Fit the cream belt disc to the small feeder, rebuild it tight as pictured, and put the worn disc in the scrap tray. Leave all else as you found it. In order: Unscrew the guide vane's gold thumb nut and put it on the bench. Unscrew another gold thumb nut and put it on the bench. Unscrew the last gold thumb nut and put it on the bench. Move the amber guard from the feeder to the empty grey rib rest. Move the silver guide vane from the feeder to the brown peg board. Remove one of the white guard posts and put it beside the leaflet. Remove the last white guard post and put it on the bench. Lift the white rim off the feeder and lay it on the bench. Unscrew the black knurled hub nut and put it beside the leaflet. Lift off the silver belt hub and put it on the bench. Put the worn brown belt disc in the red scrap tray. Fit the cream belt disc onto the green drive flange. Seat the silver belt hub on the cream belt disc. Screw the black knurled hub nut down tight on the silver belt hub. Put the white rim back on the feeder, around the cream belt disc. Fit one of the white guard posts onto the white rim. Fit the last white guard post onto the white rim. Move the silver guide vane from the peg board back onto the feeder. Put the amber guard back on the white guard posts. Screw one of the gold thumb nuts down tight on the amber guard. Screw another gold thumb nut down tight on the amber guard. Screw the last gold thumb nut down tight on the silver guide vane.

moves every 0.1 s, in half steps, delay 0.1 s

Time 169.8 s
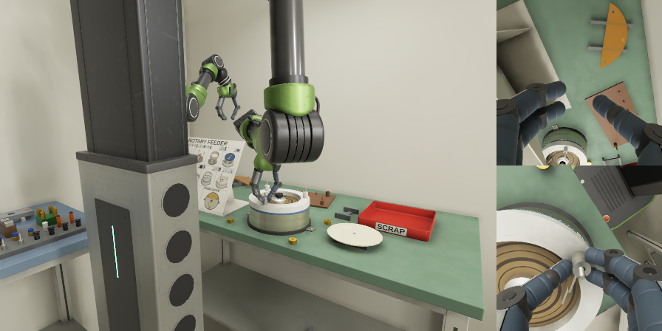C511 R512568481493600497408493462010t500486646i512514647m488512647e517510391 L477509602500600500588500548027t500522645i512478647m488479647e439498523

Rt500506498i500498499m500496498
Rt500511496i500496498m500494497
R501500498t500513495i500495497m500492497
Rt500511496
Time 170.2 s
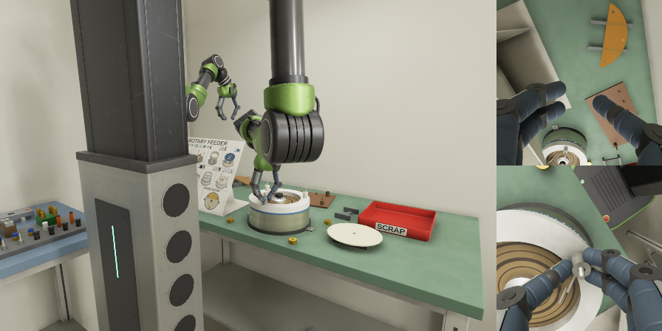C511 R512568481493600497408493462008t500487646i512512647m488511647e517510391 L477509602500600500588500548027t500522645i512478647m488479647e439498523

R499488498
R499470498m500492497
R499450498i500494497
R499440498
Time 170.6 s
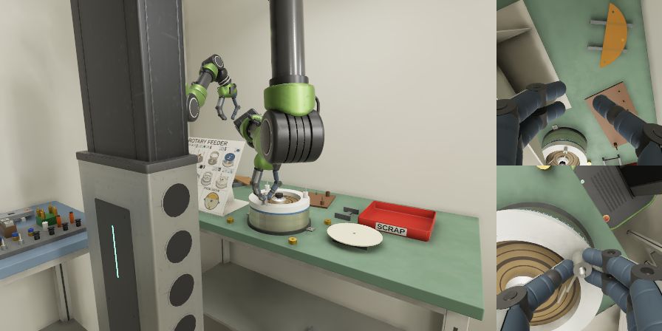C511 R512567481493600497408493462006t500488645i512512646m488511647e517510391 L477509602500600500588500548027t500522645i512478647m488479647e439498523

R501436498
R504434501
R521448519
R555474548
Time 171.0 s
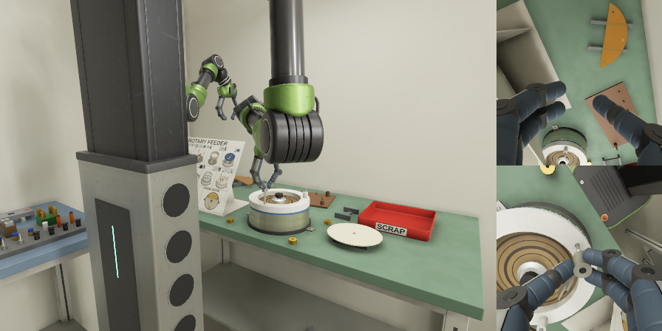C511 R512556481493600498408493462006t500488645i512512646m488511647e516510392 L477509602500600500588500548027t500522645i512478647m488479647e439498523

R584504575
R606522592t500511495i500493497m500490496
R614532601
R619534605t500511496i500493498
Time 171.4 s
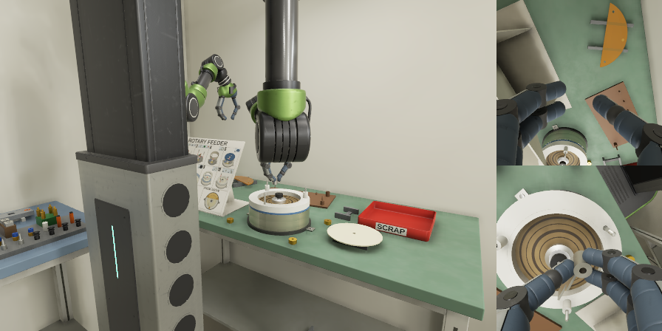C511 R523555492493600497408492463006t500488645i512512646m488511647e513512402 L477509602500600500588500548027t500522645i512478647m488479647e439498523

R619534605t500510496
R620534603
R620534603
R620534603
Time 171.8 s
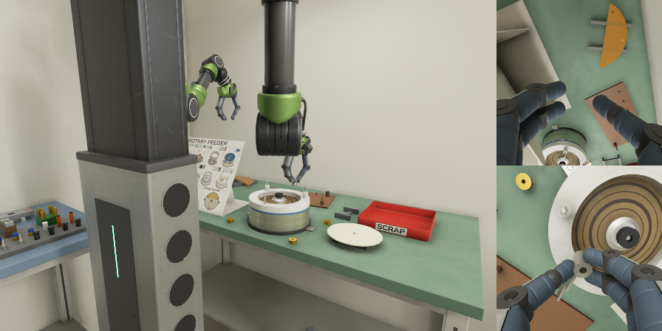C511 R543561510492600496408492462006t500488645i512512646m488511647e515511420 L477509602500600500588500548027t500522645i512478647m488479647e439498523

R618534602
R616534601
R601536589
R576538567
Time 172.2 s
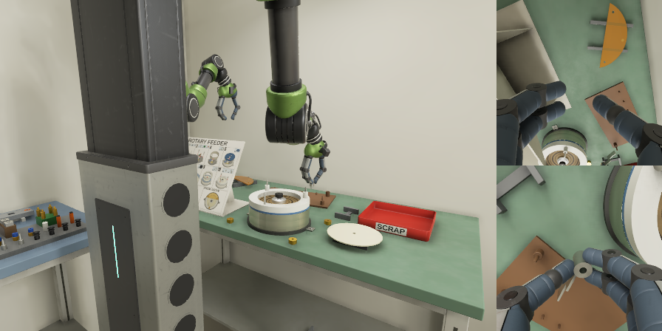C511 R562567527492600496408492463006t500488645i512512646m488511647e523506441 L477509602500600500588500548027t500522645i512478647m488479647e439498523

R547534539
R522520517
R507508504
hold
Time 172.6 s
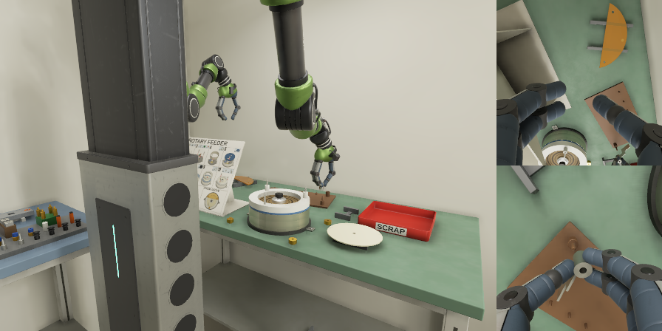C511 R573573537493600497408492463006t500488645i512512646m488511647e530500452 L477509602500600500588500548027t500522645i512478647m488479647e439498523

hold
L501498498
hold
hold
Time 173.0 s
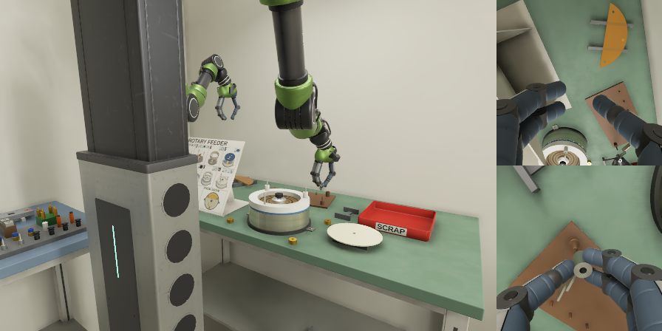C511 R573573537493600497408493462006t500488645i512512646m488511647e530500452 L477509602500600500588500548027t500522645i512478647m488479647e439498523

R500498500
hold
hold
R501496498
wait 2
